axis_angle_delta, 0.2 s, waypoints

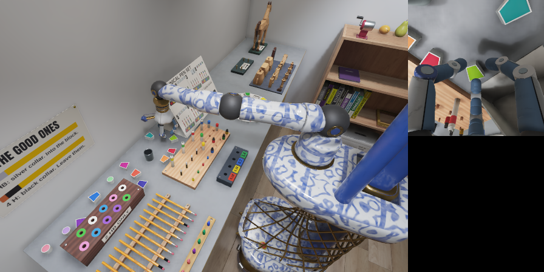R 704 97 60, -1 1 -100, 29 -96 -1, 33, tips 0 -24 146, 22 12 146, -21 12 147. Base. Camera 178 704 822, 33 -63 -70, -88 -47 2

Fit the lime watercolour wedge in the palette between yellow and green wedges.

position: 0.1 -0.1 0.0; rotation: 0.58 -0.80 0.15 0.4; gripper: 3.3; thumb: 0.0 0.0 0.0; index: 0.0 0.0 0.0; middle: 0.0 -0.1 0.0
base: 0.1 -0.1 0.0
